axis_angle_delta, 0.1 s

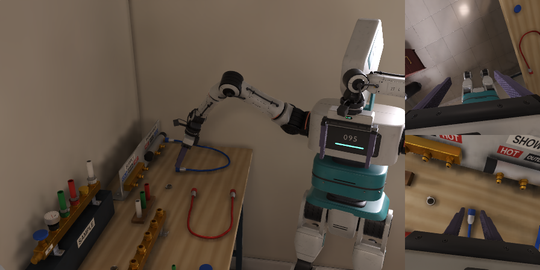R 141 -755 53, 15 -36 -92, -92 -38 0, 46. L 372 19 369, 0 0 -100, 0 -100 0, 128. Camera 1586 178 1010, -79 -44 -43, -47 88 -3

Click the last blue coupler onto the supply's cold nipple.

right position: 0.1 0.0 -2.7; rotation: 0.00 0.00 1.00 0.5
left position: 0.0 0.0 0.0
